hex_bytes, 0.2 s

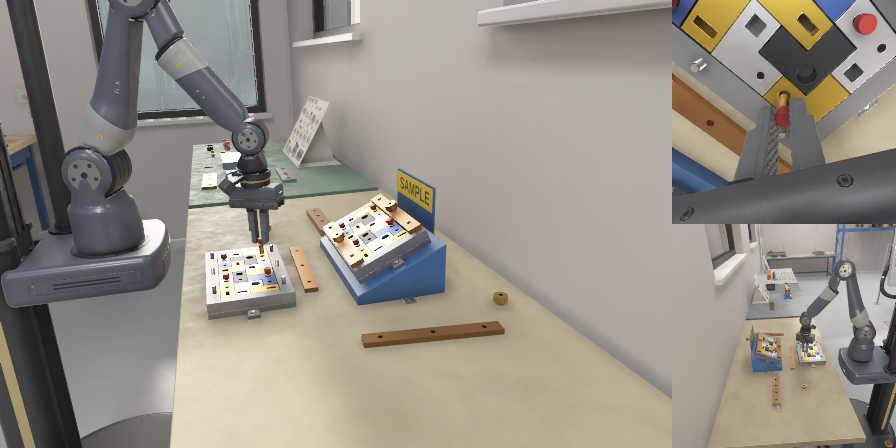R -179 382 1047, 1 100 0, -96 1 27, 12. Base. Camera 457, -1 32 95, 100 3 0

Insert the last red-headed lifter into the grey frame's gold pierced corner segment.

8037FE81C7E47F9800FF8800800800
